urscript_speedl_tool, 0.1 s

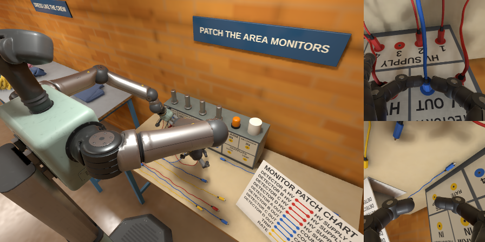R 59 915 666, 57 82 9, -7 -6 100, 26, tips 0 -23 129, 23 102 130, 0 21 130, -23 103 129. L -146 898 997, 27 85 45, -71 -13 69, 8, tips 0 17 130, 23 -78 145, 0 -8 133, -23 -78 145. Base. Camera 1071, -6 68 73, 100 9 0

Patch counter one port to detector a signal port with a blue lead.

speedl(in_tool([0.020, -0.006, 0.013, 0.05, 0.00, 0.07]), a=5) # right
rq_move(202) # right
set_thumb([0.000, 0.000, 0.000]) # right
set_index([0.000, 0.000, 0.000]) # right
set_middle([0.000, 0.000, 0.000]) # right
set_ring([0.000, 0.000, 0.000]) # right
speedl(in_tool([0.029, 0.000, -0.015, 0.00, 0.00, 0.00]), a=5) # left
rq_move(255) # left
set_thumb([0.000, 0.056, 0.040]) # left
set_index([0.000, -0.063, -0.032]) # left
set_middle([0.000, -0.093, 0.081]) # left
set_ring([0.000, -0.064, -0.026]) # left
set_base([0.000, 0.000, 0.00])
